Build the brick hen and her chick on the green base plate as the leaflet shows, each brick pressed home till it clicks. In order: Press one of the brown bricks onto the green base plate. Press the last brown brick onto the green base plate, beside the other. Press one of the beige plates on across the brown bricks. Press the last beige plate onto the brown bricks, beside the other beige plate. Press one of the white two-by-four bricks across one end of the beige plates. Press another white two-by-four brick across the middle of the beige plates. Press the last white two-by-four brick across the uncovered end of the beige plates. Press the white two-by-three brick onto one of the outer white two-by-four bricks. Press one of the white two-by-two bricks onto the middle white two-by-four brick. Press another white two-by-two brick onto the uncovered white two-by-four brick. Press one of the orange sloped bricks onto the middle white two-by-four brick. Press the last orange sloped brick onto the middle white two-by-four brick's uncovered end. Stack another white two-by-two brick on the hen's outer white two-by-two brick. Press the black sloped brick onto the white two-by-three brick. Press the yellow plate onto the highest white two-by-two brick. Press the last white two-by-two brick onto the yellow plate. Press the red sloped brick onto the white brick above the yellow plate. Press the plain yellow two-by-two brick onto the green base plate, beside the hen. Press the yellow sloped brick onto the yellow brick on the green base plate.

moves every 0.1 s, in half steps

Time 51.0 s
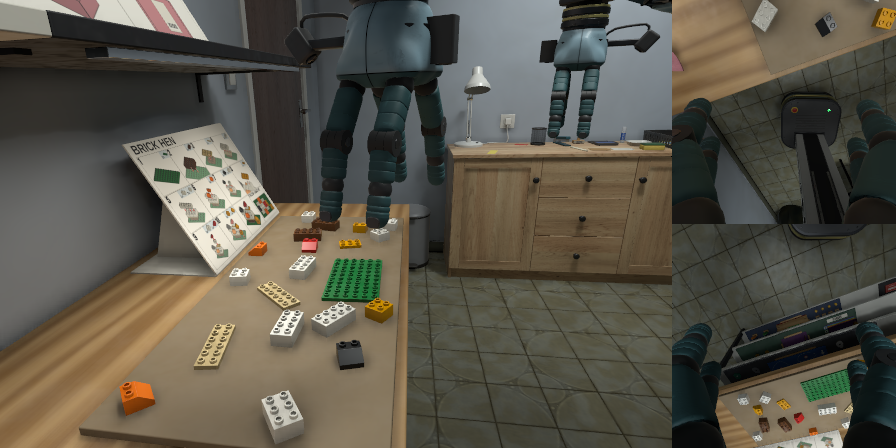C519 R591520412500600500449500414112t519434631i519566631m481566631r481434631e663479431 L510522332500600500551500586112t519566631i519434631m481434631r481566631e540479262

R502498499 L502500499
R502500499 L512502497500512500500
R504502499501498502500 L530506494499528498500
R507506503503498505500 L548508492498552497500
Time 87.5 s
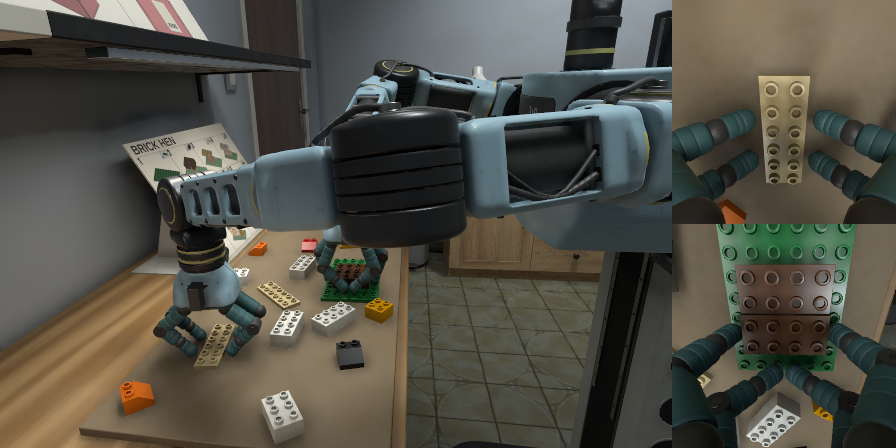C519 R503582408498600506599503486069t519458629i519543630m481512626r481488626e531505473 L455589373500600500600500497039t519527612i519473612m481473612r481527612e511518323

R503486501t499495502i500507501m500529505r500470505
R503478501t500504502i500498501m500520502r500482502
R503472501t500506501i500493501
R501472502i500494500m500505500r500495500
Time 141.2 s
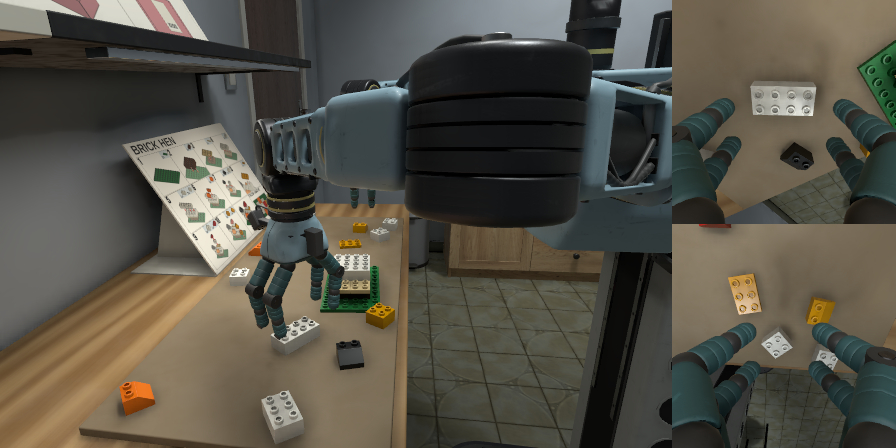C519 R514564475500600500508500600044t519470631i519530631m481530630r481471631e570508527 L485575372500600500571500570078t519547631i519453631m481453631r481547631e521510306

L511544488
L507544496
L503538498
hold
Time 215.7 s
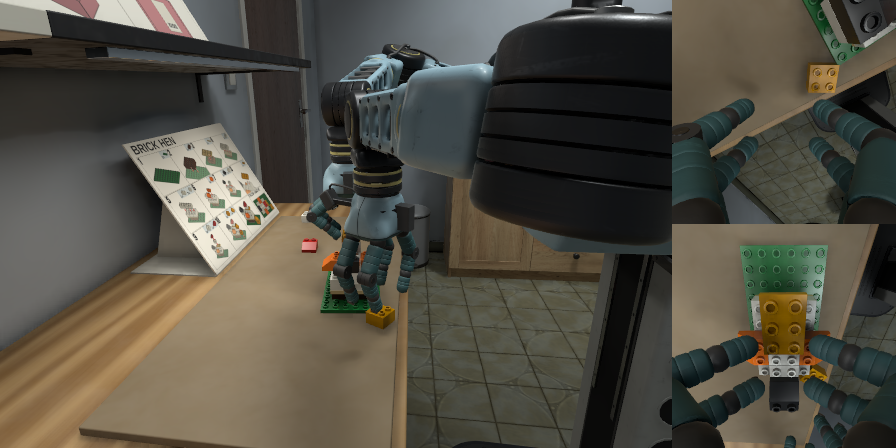C519 R504564411499600497600500492033t519475609i519525609m481523609r481477609e535497482 L511567372500600500566500576046t518531631i519469631m481469631r481531631e529508298

R501466502e505482497
hold
Rm500501501
hold
hold
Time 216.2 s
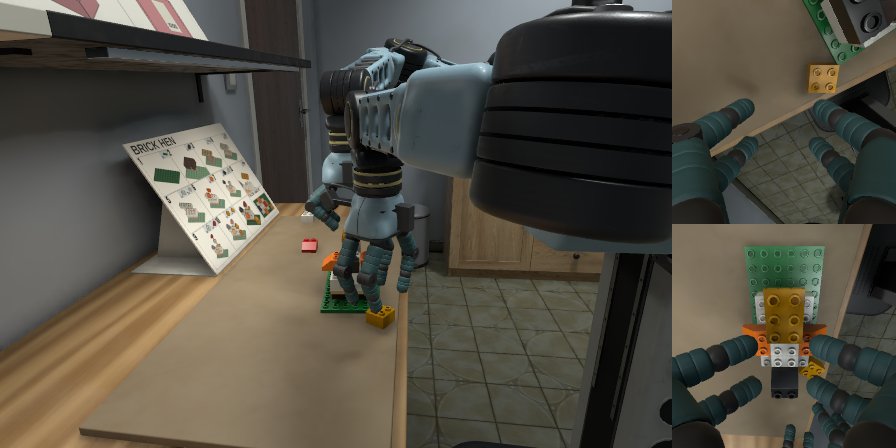C519 R504560411500600497600500492034t519475610i519525609m481525610r481475610e536494482 L511567372500600500566500576046t518531631i519469631m481469631r481531631e529508298

Rt500498503i500502503m500502503r500498503
Rt500489512i500511512m500510512r500489512
Rt500476519i500526520m500525520r500475520
Rt500468518i500535519m500534519r500466519
Rt500470510i500530511m500530511r500470511
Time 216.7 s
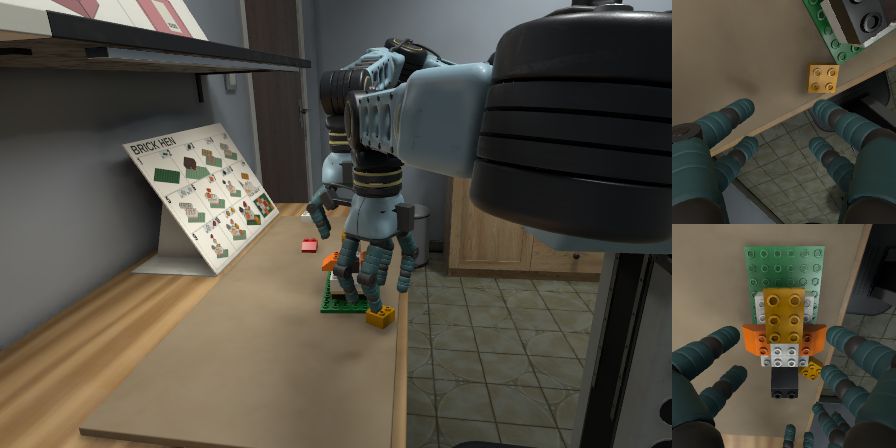C519 R504560411499600497600500492077t519453628i519546628m481546628r481454628e536494482 L512567372500600500566500576046t518531631i519469631m481469631r481531631e529508298

Ri500520503m500520503r500480503
Rm500510500
Ri500504500
hold
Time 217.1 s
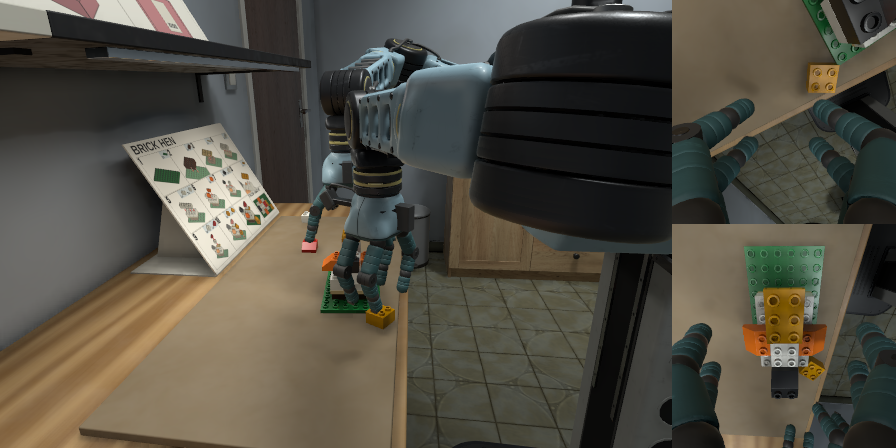C519 R504560411499600497600500492112t519434631i519566631m481566631r481434631e536494482 L511567372500600500566500576046t518531631i519469631m481469631r481531631e529508298

R501494512t500512500i500487500m500488500r500513500
R497486528
R491480554500502500500t500511500i500488500m500489500r500512500
R484482580t500510500i500489500m500490500r500511500
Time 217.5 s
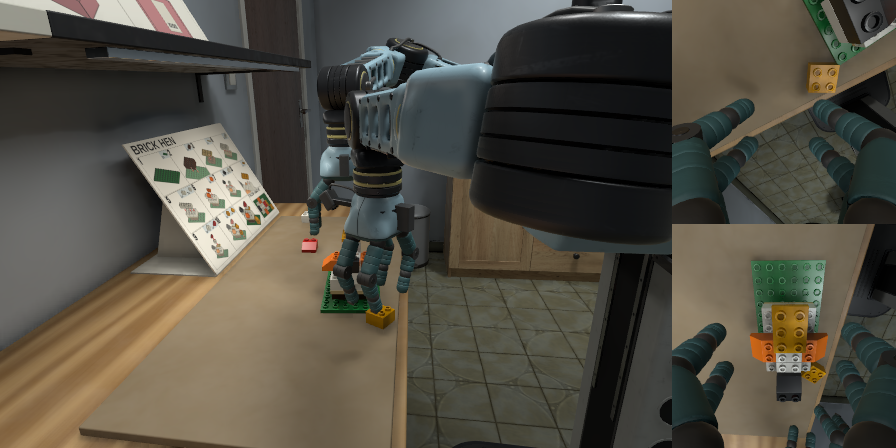C519 R503558417499600497600500492091t519447631i519553631m481554631r481447631e538494485 L511567372500600500566500576046t518531631i519469631m481469631r481531631e529508298

R478488608502502499500t500511500i500488500m500489500r500512500
R473494629502504499500t500511500i500488500m500489500r500512500
R469498641t500510500i500489500m500490500r500511500
R468502646503506501500t500511500i500488500m500490500r500511500
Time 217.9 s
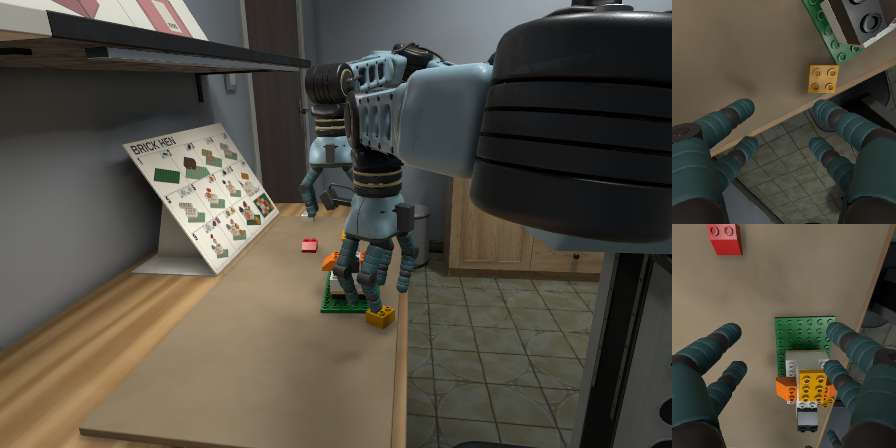C519 R497557439500600497599500490065t519460632i519540631m481543632r481460631e544495499 L511567373500600500566500576046t518531631i519469631m481469631r481531631e529508298

R468506646503506501500t500511500i500489500m500489500r500511500
R469510648504506499500t500504500i500495500m500490500r500505500e543514558
R468514646504506499500t500504500i500496500m500496500r500505500
R466516648503506501500i500499500r500501500
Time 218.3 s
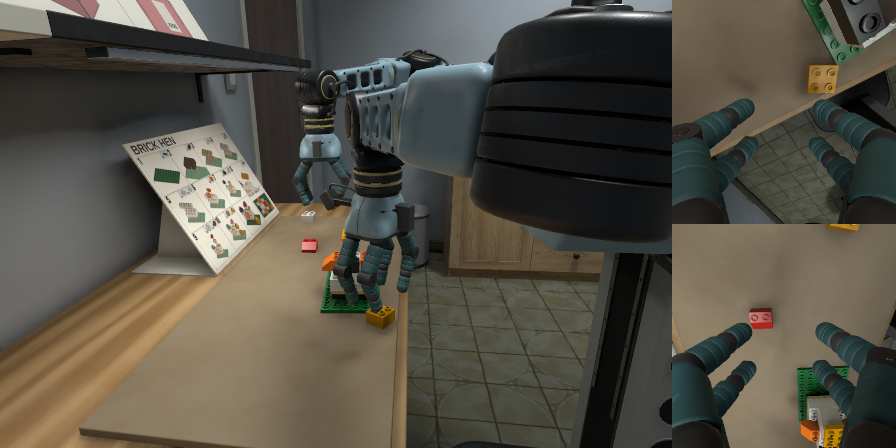C519 R491559464500600498599500486050t519467632i519533631m481534632r481467631e551498511 L512567373500600500566500576046t518531631i519469631m481469631r481531631e529508298

R466518648503506501500t500505499i500493499m500495499r500507499
R468522646503506501500t500501500i500499500m500497500r500501500
R467526642
R470530635503504501500t500499500
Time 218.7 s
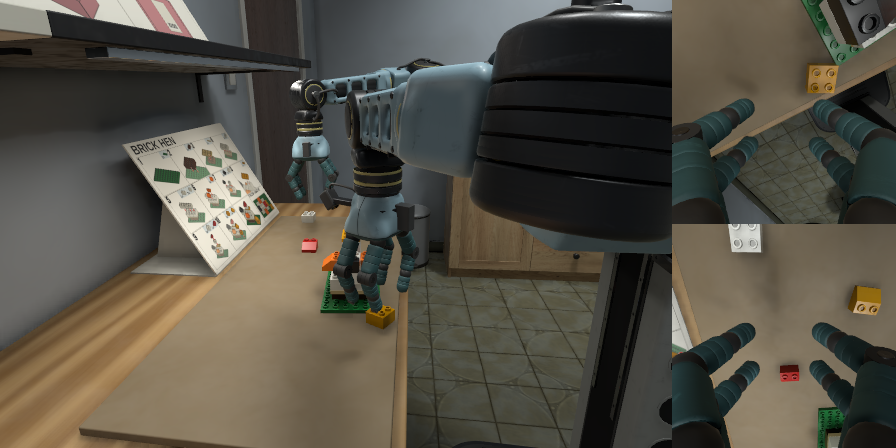C519 R485563490500600498599499483045t519469632i519531631m481531631r481470631e556503517 L512567373500600500566500576046t518531631i519469631m481469631r481531631e529508298

R473534621504504499500i500501500r500499500
R478536604
R483536579
R487532557502502503500
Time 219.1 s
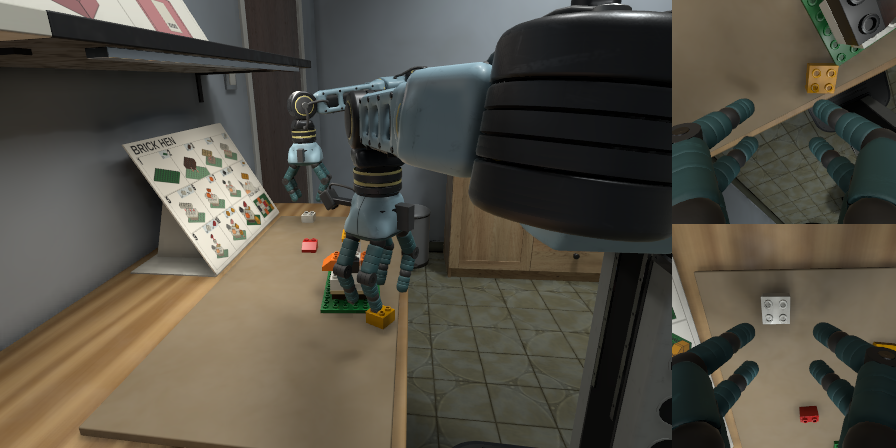C519 R481569507501600499598499481046t519469631i519531631m481531632r481469631e556507518 L512567373500600500566500576046t518531631i519469631m481469631r481531631e529508298

R492526534
R497514517
hold
hold
hold
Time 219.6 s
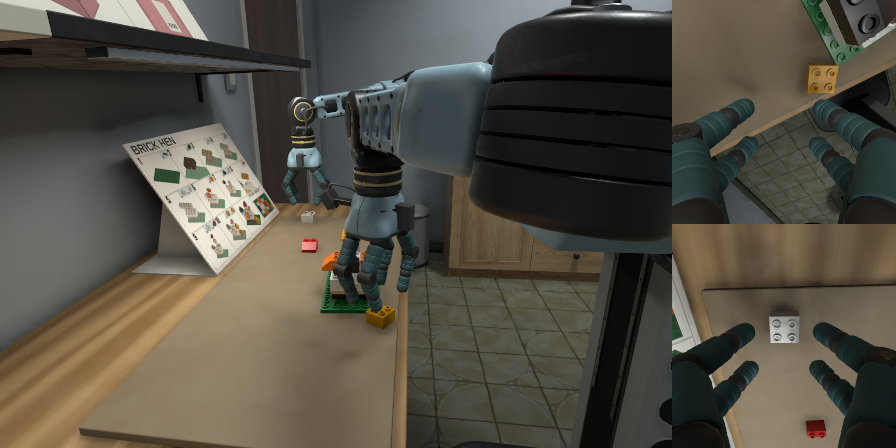C519 R480572511500600500598500481046t519469631i519531631m481531632r481469631e556509518 L512567373500600500566500576046t518531631i519469631m481469631r481531631e529508298

hold
hold
R502498496
hold
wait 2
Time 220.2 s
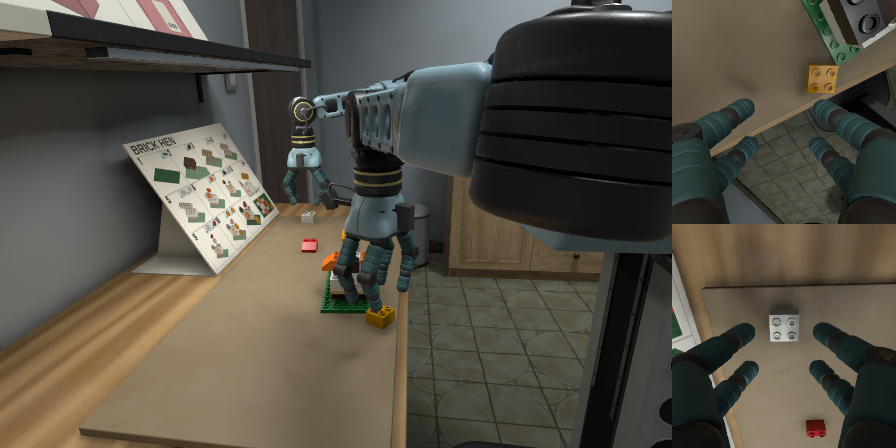C519 R480572510500600500598500481046t519469631i519531631m481531632r481469631e556509518 L512567373500600500566500576046t518531631i519469631m481469631r481531631e529508298

hold
R499508488
R497520478
R499536477e483504489
R499546484e487510492
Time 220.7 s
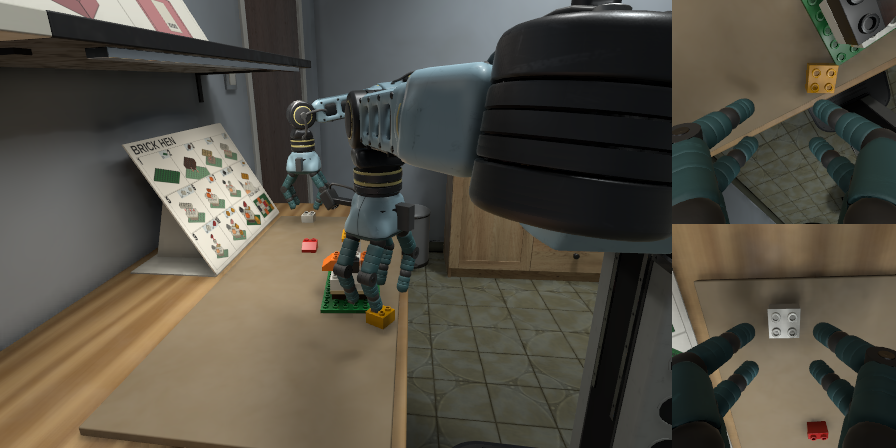C519 R479575507500600500598500481046t519469631i519531631m481531632r481469631e555510517 L512567373500600500566500576046t518531631i519469631m481469631r481531631e529508298

R502546492
R502538496500500500500
R502522499
hold
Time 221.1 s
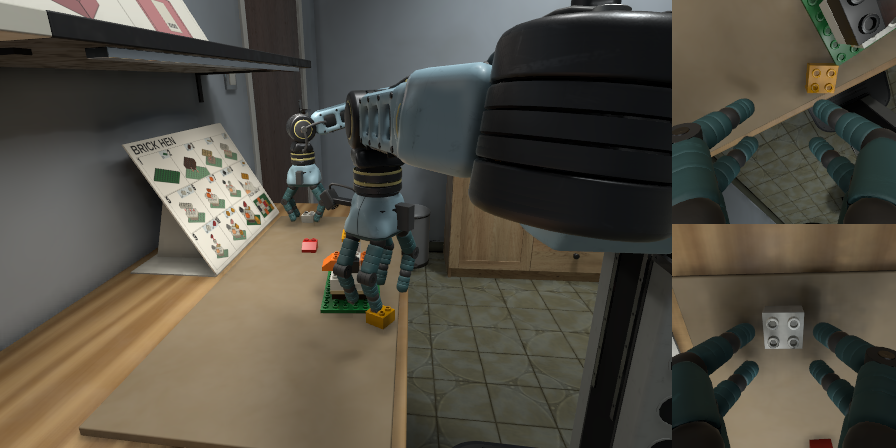C519 R479582506500600500598500481046t519469631i519531631m481531632r481469631e554512517 L512567373500600500566500576046t518531631i519469631m481469631r481531631e529508298

hold
hold
R504500499t500506500i500494500m500493500r500506500
Rt500512500i500488500m500487500r500512500
Rt500512500i500488500m500487500r500512500
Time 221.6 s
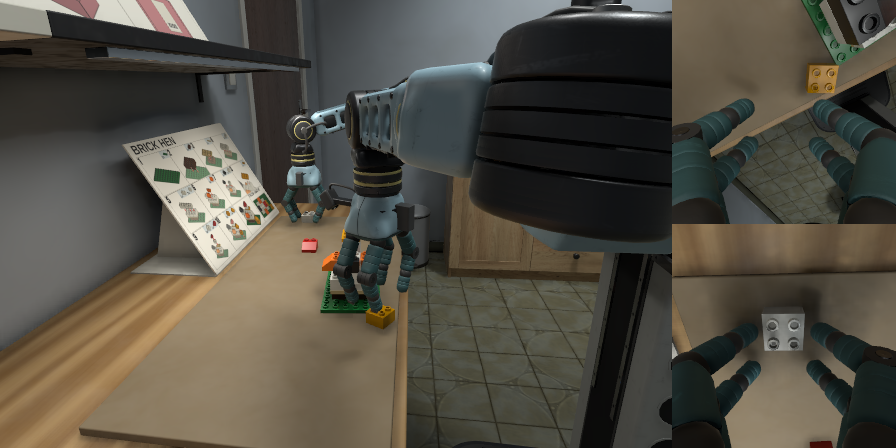C519 R479583506500600500598500481037t519474631i519527631m481526632r481473631e554512517 L512567373500600500566500576046t518531631i519469631m481469631r481531631e529508298

R502498499t500511500i500488500m500488500r500513500
Rt500500499i500500499r500506500
Rt500500499i500500499m500496499r500505500
Rt500519492i500472488m500476488r500522489
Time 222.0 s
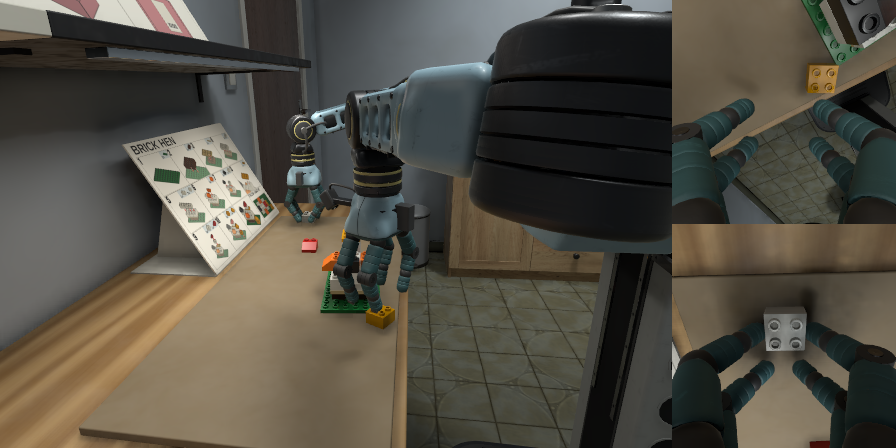C519 R479583506500600500598500481030t519478631i519524632m481515632r481484631e554512517 L512567373500600500566500576046t518531631i519469631m481469631r481531631e529508298

Rt500533483i500453471m500459470r500541471
Rt500543470i500444448m500453449r500547450
Rt500541472i500445450m500461458r500540459
R502496499t500539474i500445451m500462461r500539461
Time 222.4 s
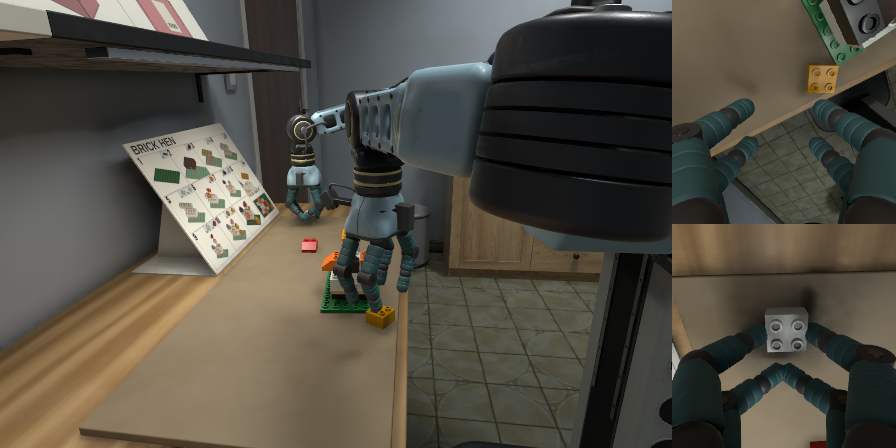C519 R479583506500600500598500481024t519482630i519522631m481503626r481495627e554512517 L512567373500600500566500576046t518531631i519469631m481469631r481531631e529508298

R504484492
R507468478i500445450m500462460r500539460
R513460448
R521460416500498500500
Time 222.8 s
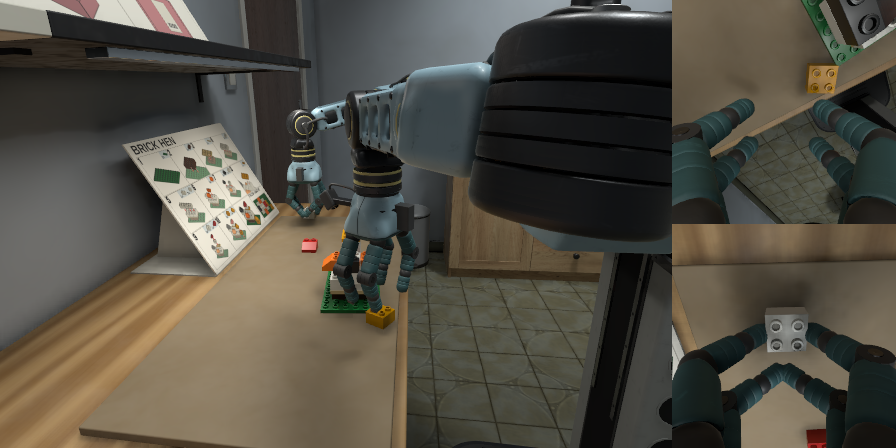C519 R480579503500600500598500481024t519482630i519522631m481503626r481495627e554510517 L512567373500600500566500576046t518531631i519469631m481469631r481531631e529508298

R530458386501496497500
R533454370
R534452360498496497500
R536452356498496497500
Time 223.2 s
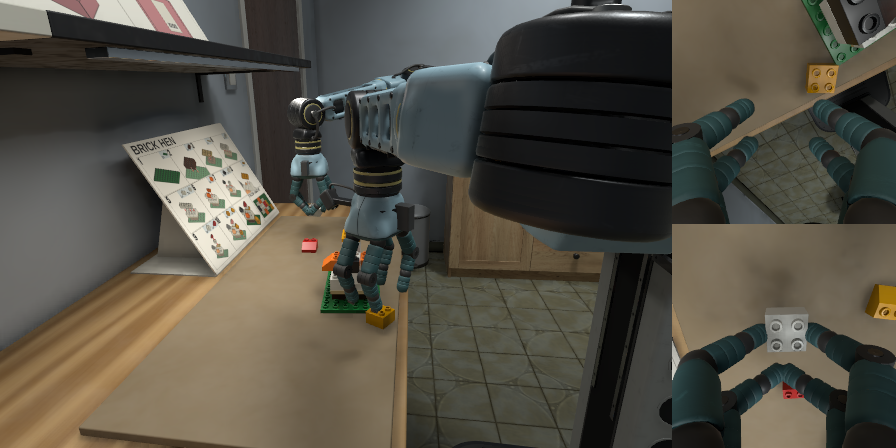C519 R485571482501600501598499483024t519482630i519522631m481503626r481495627e553505515 L512567373500600500566500576046t518531631i519469631m481469631r481531631e529508298

R536450356498494497500e467466457
R536452356499494496500e463464448
R536452356498494497500e460466440
R537456353497494495500e457472432
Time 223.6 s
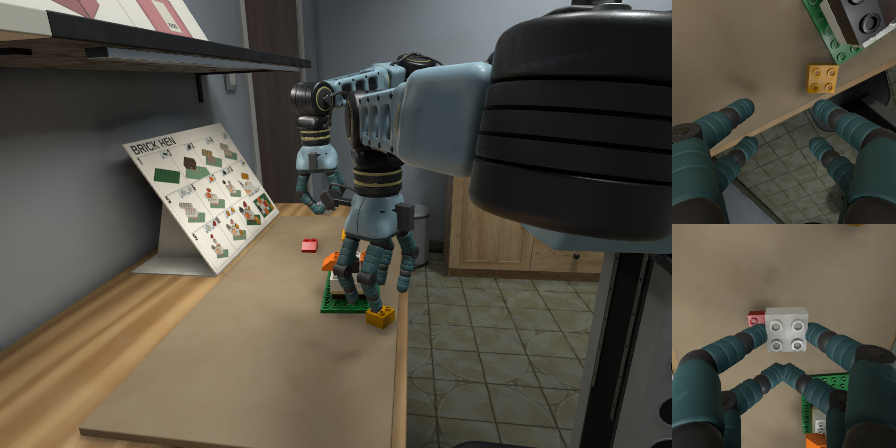C519 R491563457502600501599498486024t519482630i519522631m481503626r481495627e547499507 L512567373500600500566500576046t518531631i519469631m481469631r481531631e529508298

R537460353498494497500
R537464353498494497500
R537472357498494497500
R536478363
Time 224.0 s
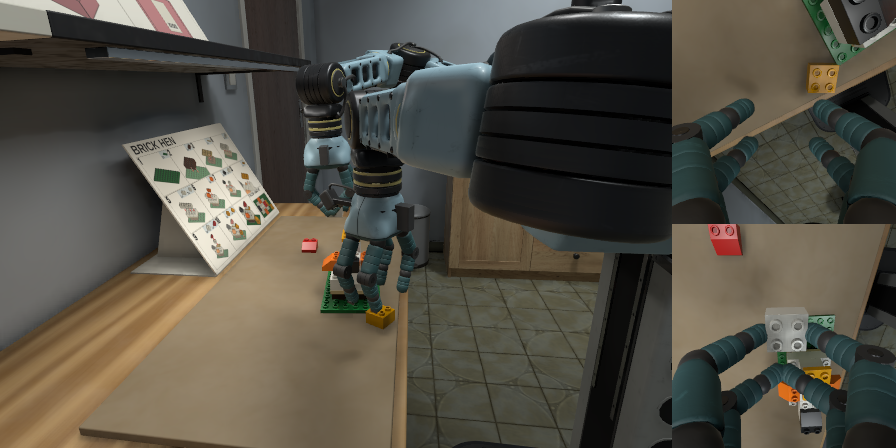C519 R498556431504600501599496489024t519482630i519522631m481503626r481495627e540495493 L511567373500600500566500576046t518531631i519469631m481469631r481531631e529508298

R532488378498496497500
R528496397
R522504421
R517506443
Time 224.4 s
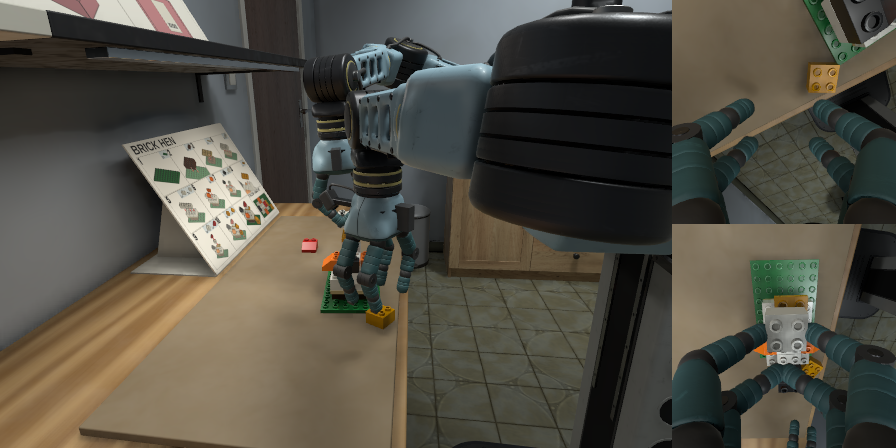C519 R503555412506600501599494491024t519482630i519522631m481503626r481495627e536494479 L511567372500600500566500576046t518531631i519469631m481469631r481531631e529508298

R509504467
hold
R503500498
hold
hold
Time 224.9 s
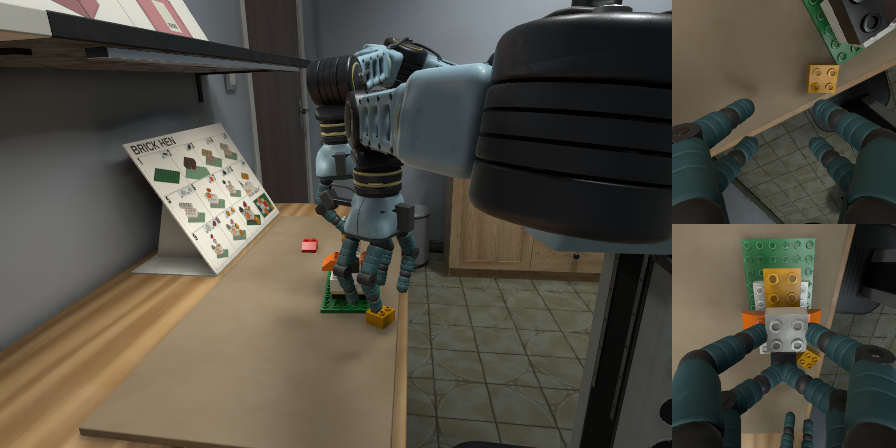C519 R504556408506600500599494491024t519482630i519522631m481503626r481495627e535494476 L511567373500600500566500576046t518531631i519469631m481469631r481531631e529508298

hold
hold
R502498503
Rt500538475i500445449
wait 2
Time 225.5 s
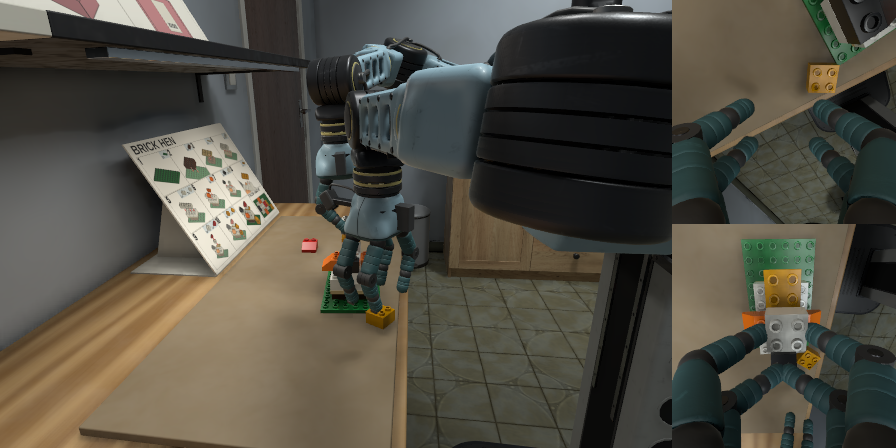C519 R504556408506600500599494491024t519482630i519522631m481503626r481495627e535494476 L511567372500600500566500576046t518531631i519469631m481469631r481531631e529508298

R504500509
R504502517500498500500
R503504519
R502506518
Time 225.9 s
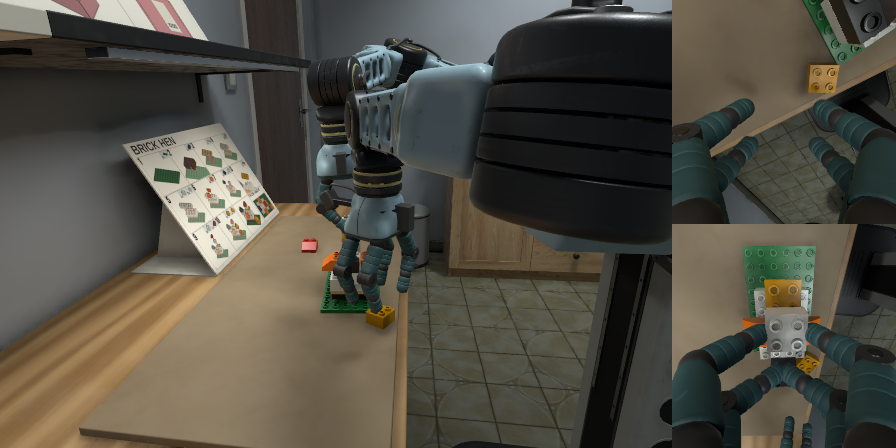C519 R504557410506600500600494492024t519482630i519522631m481503626r481495627e535494478 L512567372500600500566500576046t518531631i519469631m481469631r481531631e529508298

R502506513
R502506506
hold
R503504501
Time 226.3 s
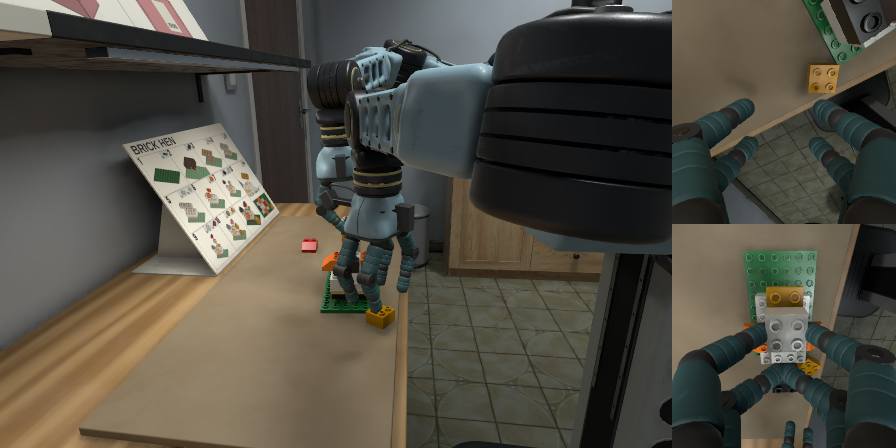C519 R504558411506600500600494492024t519482630i519522631m481503626r481495627e535495479 L511567372500600500566500576046t518531631i519469631m481469631r481531631e529508298

R503504501
R504508502
R504512502498500501500
R502516503
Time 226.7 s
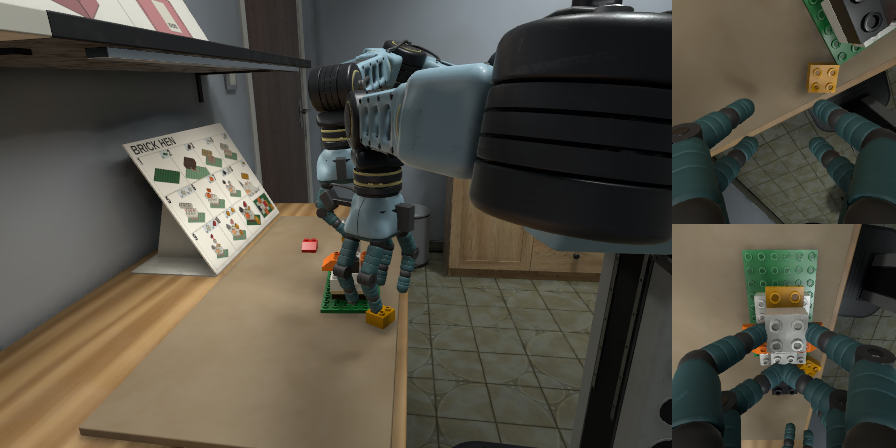C519 R504559411505600500600494492024t519482630i519522631m481503626r481495627e535495479 L512567372500600500566500576046t518531631i519469631m481469631r481531631e529508298

R502520503497500499500t500538476i500445448
R502524503497500499500
hold
R502520503t500540473i500445449m500462459r500539459
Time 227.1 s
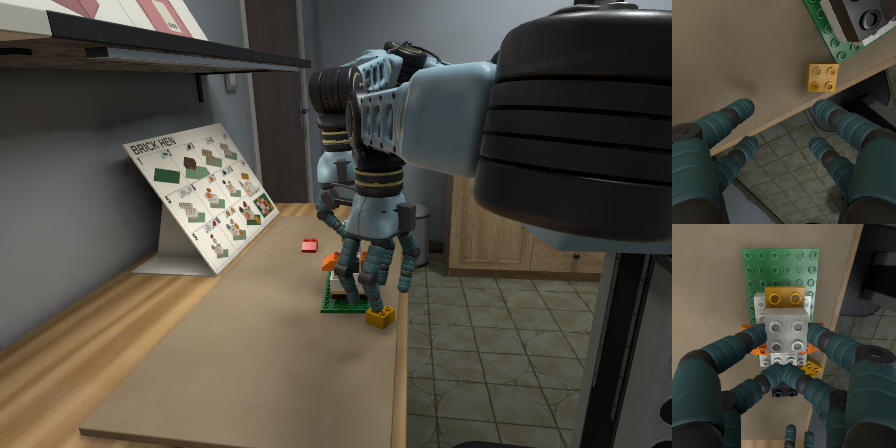C519 R504559411505600499600495492024t519482629i519522631m481503626r481495627e535496480 L512567372500600500566500576046t518531631i519469631m481469631r481531631e529508298

Rt500540472i500445448m500461458r500540458
hold
hold
R504510502t500523490i500463481m500476482r500525482
R504502502500500500500t500500501i500499500m500501500r500500499
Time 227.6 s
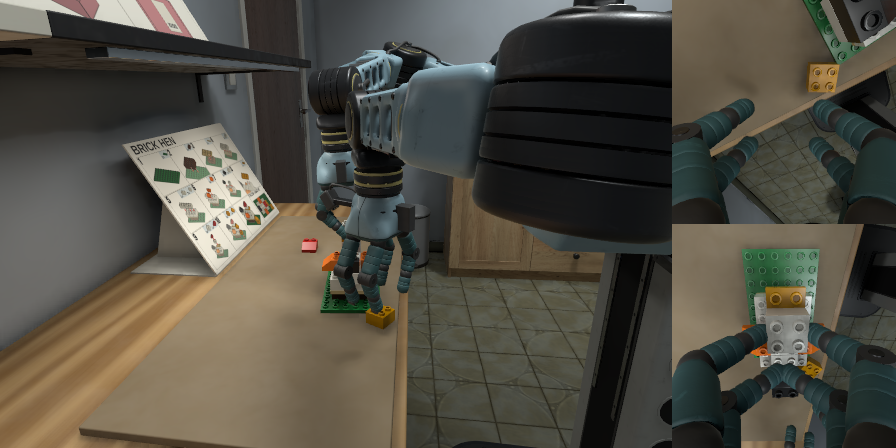C519 R504560411506600500600494492024t519483629i519523631m481503626r481494627e535496479 L512567372500600500566500576046t518531631i519469631m481469631r481531631e529508298

R504500502t500498500i500502500m500502500r500498500
R504496502t500496500i500504500m500504500r500496500
R504478502t500489500i500509500m500517502r500484502
R502456506t500486501i500511499m500521503r500481503
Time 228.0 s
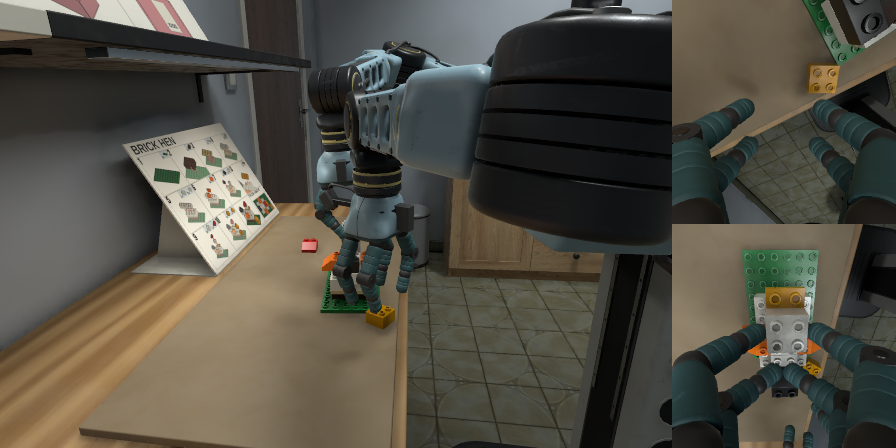C519 R504559411506600500600494492034t519477629i519527631m481509627r481489627e535495479 L511567372500600500566500576046t518531631i519469631m481469631r481531631e529508298

R489452531t500489501i500506500m500520503r500482503
R478462560501502502500t500497501i500501500m500513502r500488502
R464494594499502503500i500497500
R456524614501502504500m500504501r500496501e521512568
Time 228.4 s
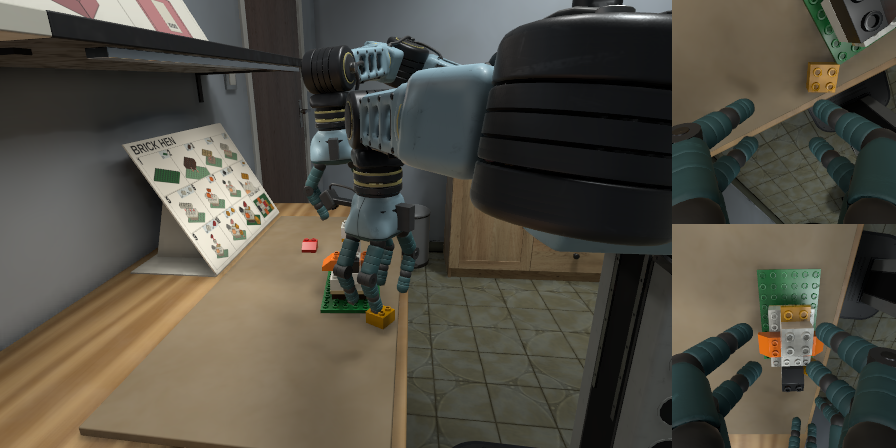C519 R500552420505600500600495491049t519468631i519533631m481528630r481471630e538494485 L512567372500600500566500576046t518531631i519469631m481469631r481531631e529508298

R452548623501502504500
R451558624502504506500
R455562616
R459562609501502504500
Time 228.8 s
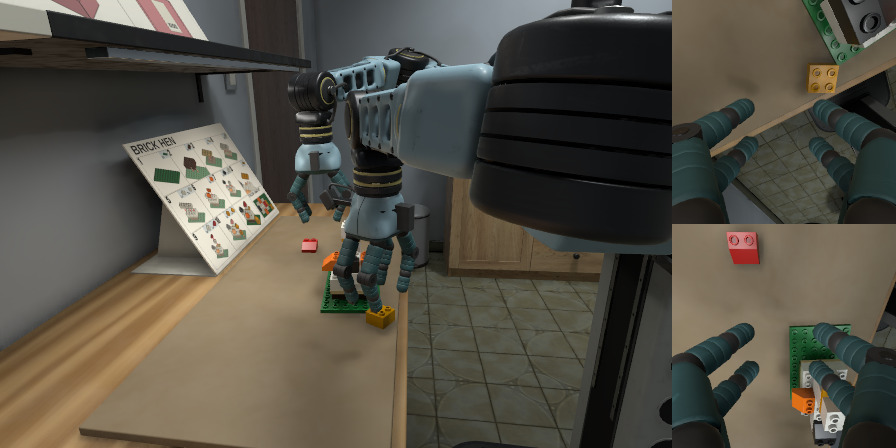C519 R491562441502600499599498490046t519469631i519531631m481530631r481470631e541498497 L512567373500600500566500576046t518531631i519469631m481469631r481531631e529508298

R464554594502502503500m500501500
R469546580502502503500
R476536562
R483526547
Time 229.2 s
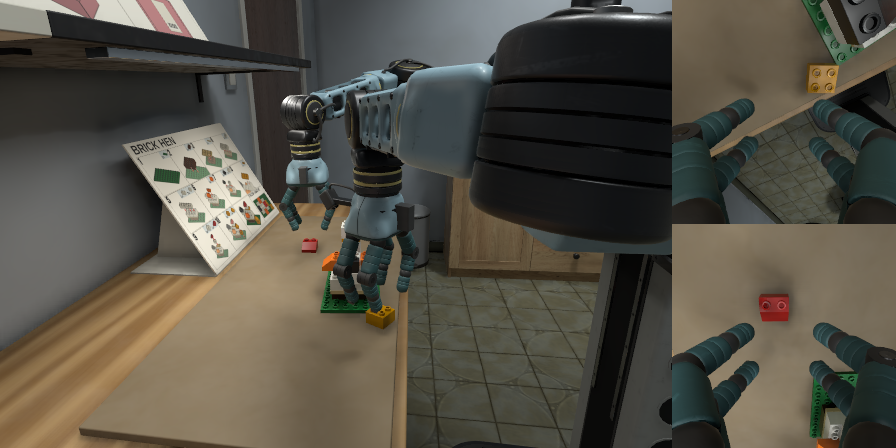C519 R485570456501600500599499489046t519469631i519531631m481531631r481469631e543504503 L511567373500600500566500576046t518531631i519469631m481469631r481531631e529508298

R492514527
hold
R499500503
hold
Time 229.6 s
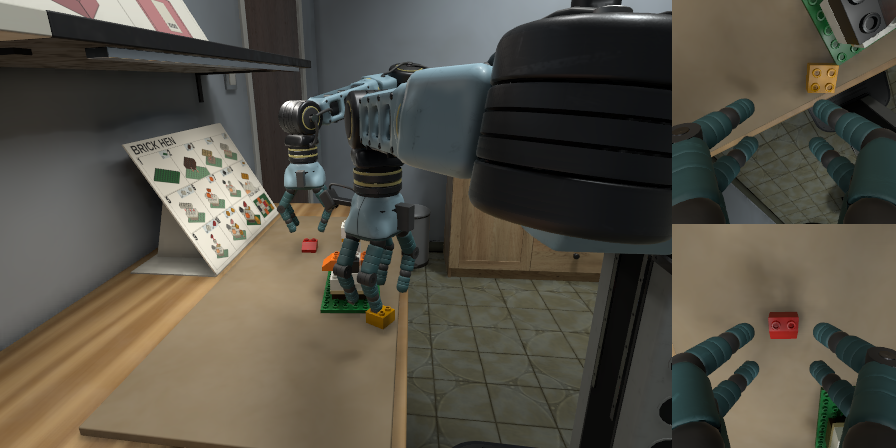C519 R483572459501600500599499489046t519469631i519531631m481531631r481469631e544505504 L512567373500600500566500576046t518531631i519469631m481469631r481531631e529508298

hold
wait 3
R503498498
hold
hold
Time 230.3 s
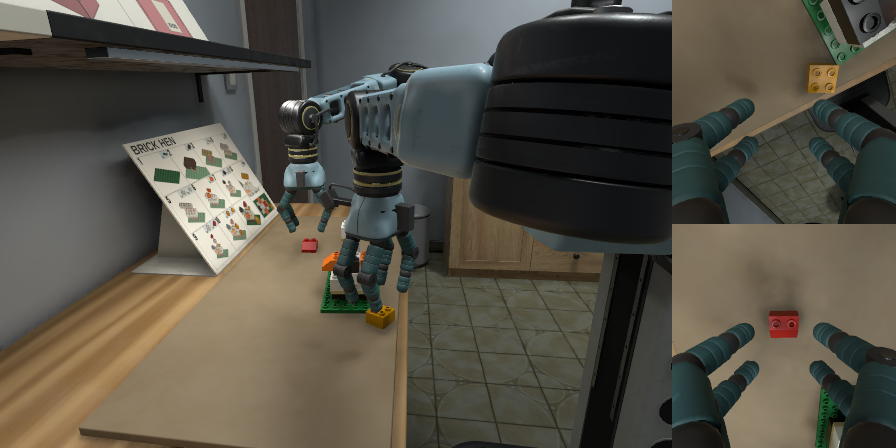C519 R483572459501600500599499489046t519469631i519531631m481531631r481469631e544505504 L512567373500600500566500576046t518531631i519469631m481469631r481531631e529508298

hold
R501510490
R499522481499500503500
R500538478
R502546484
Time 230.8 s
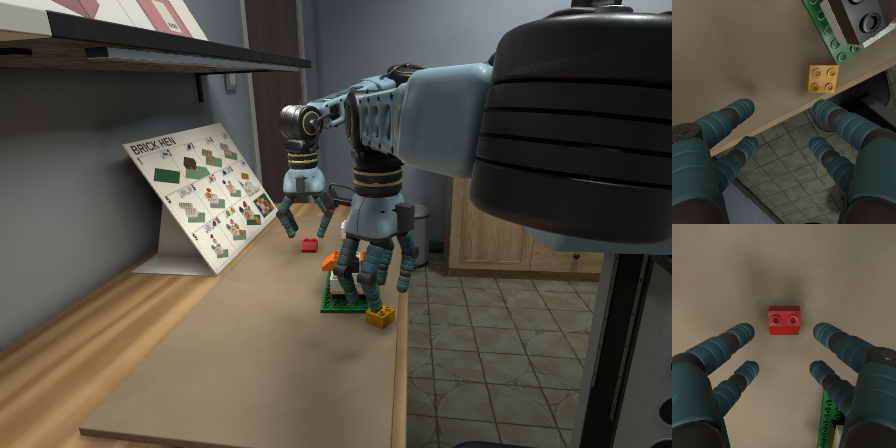C519 R483575456500600500599500489046t519469631i519531631m481531631r481469631e542506503 L512567373500600500566500576046t518531631i519469631m481469631r481531631e529508298

R502544492
R502536499
R503522501500500500500
hold
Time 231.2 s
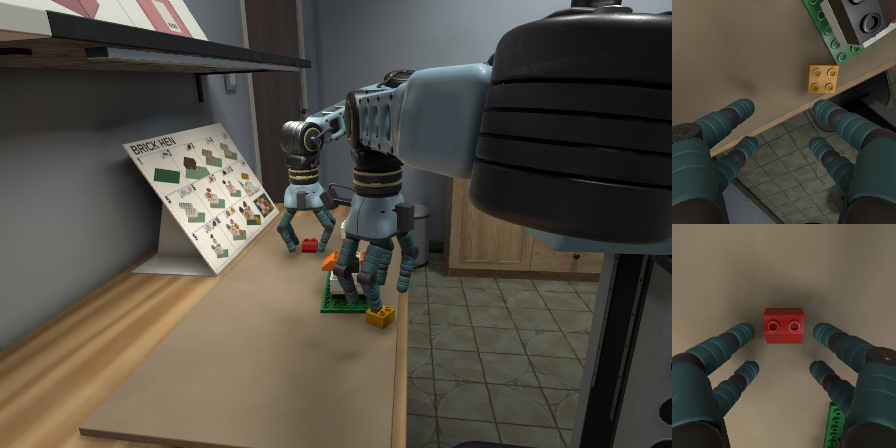C519 R483582455500600500599500489046t519469631i519531631m481531631r481469631e541509502 L511567373500600500566500576046t518531631i519469631m481469631r481531631e529508298

hold
hold
Rt500505500i500494500m500495500r500506500
Rt500512500i500488500m500488500r500512500
Rr500512500
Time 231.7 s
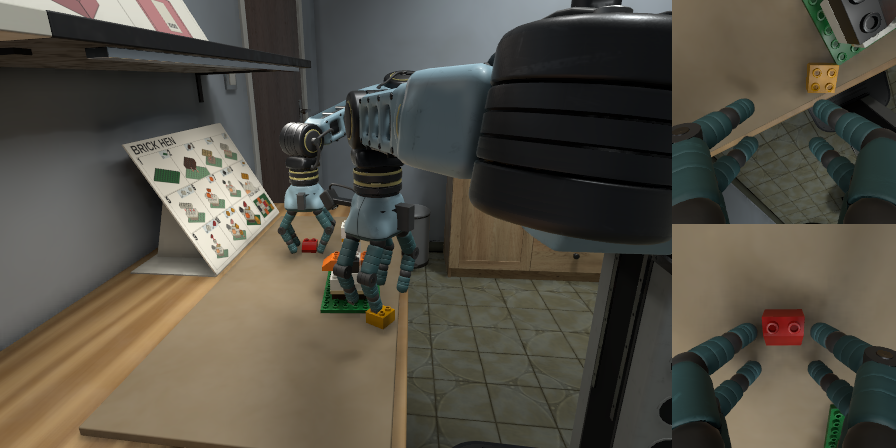C519 R483583455500600500599500489038t519473631i519527631m481527631r481474631e541509502 L512567373500600500566500576046t518531631i519469631m481469631r481531631e529508298

Rt500512500i500488500m500488500r500512500
Rt500507498i500488497m500489497r500512496
Rt500523489i500464481m500467482r500534481
Rt500537476i500448457m500454461r500546459
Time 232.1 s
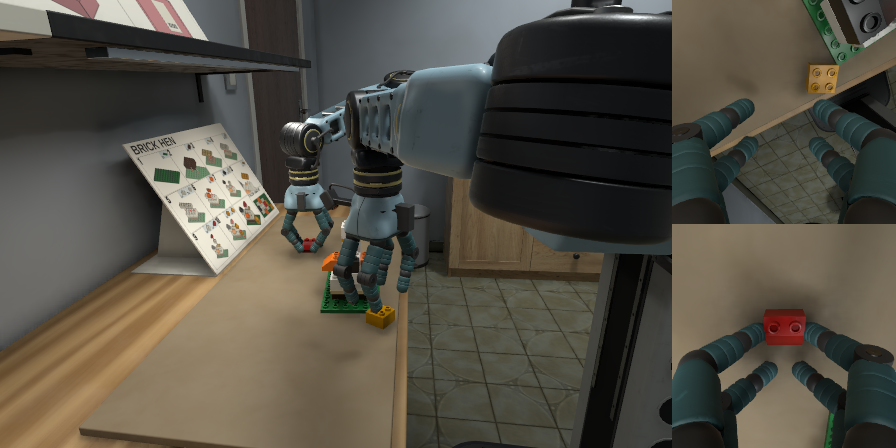C519 R483583455500600500599500489026t519480631i519522631m481510628r481491628e541509502 L512567373500600500566500576046t518531631i519469631m481469631r481531631e529508298

Rt500539472i500446449m500459458r500541458
R500496500t500541472i500445446m500461461r500538461
R502476499i500444445
R503452498i500444446
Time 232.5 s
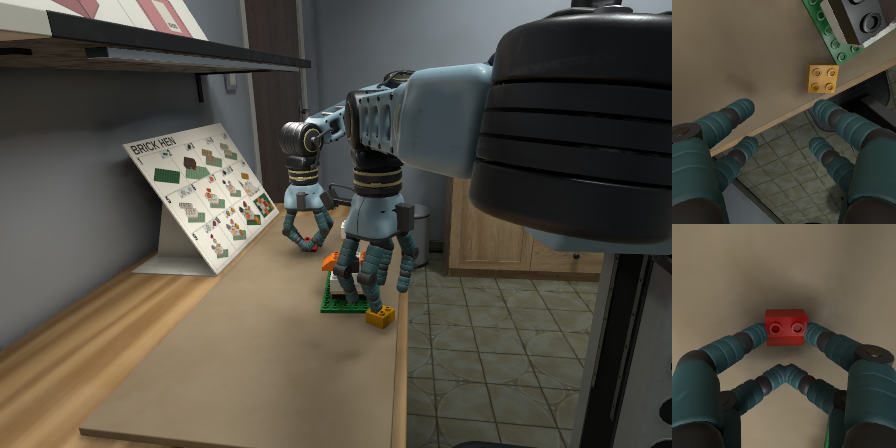C519 R483582455500600500599500489024t519482629i519522631m481505625r481497625e541509502 L511567373500600500566500576046t518531631i519469631m481469631r481531631e529508298

R510422486t499539473e504464495
R516404470499500498500e503452486
R526394442501498497500
R537396415499498496500
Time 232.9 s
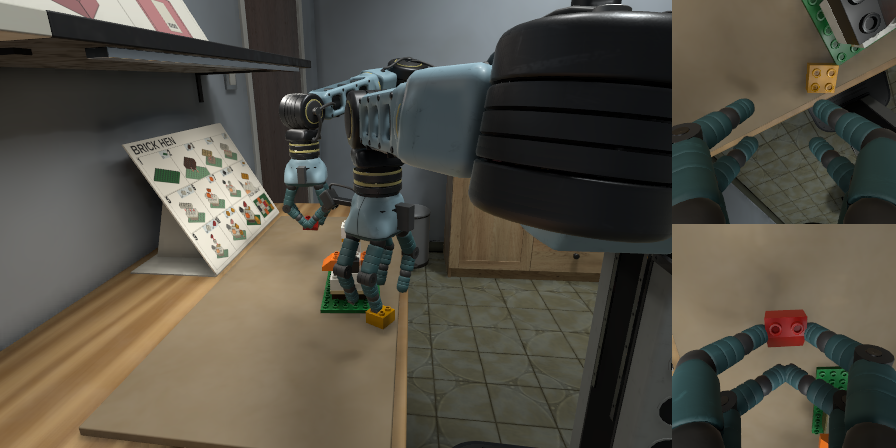C519 R485567451500600500599500489024t518482629i519522631m481505625r481497625e542501501 L512567373500600500566500576046t518531631i519469631m481469631r481531631e529508298

R548408391499498496500
R554424380498498494500
R557444373498498494500
R557462376498498494500
